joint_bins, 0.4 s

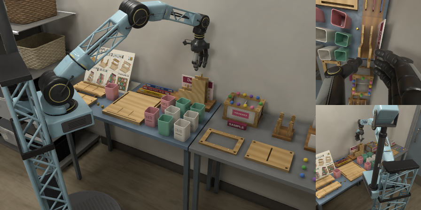R joints 2 53 10 59 -8 69 -24, 928 48 286, 0 1 -100, 86 52 1, 31, tips 0 -29 176, 30 26 178, 0 26 178, -30 26 178. Torso joints 598. Base. Camera -137 -1249 1020, 43 74 -52, 85 -52 -3

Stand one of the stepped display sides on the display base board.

125 136 126 124 128 125 135 54 128 128 128 128 128 128 128 128 128 128 128 128 128 128 128 128
